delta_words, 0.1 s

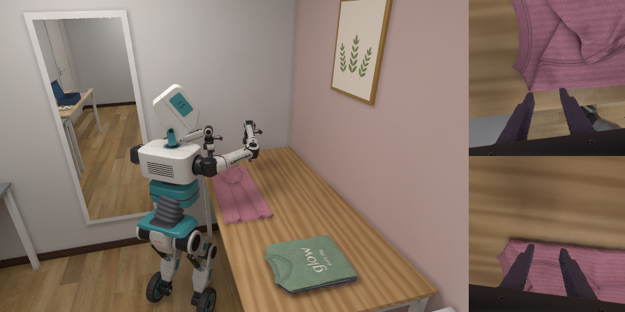R 81 942 1937, 0 100 0, 17 0 -99, 46. L -201 979 1943, -1 100 0, 26 0 -97, 47. Base. Camera 1050, -1 43 90, 100 3 0

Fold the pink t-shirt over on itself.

R right 2 near 2 L right 12 near 6 cw 2 B500500511
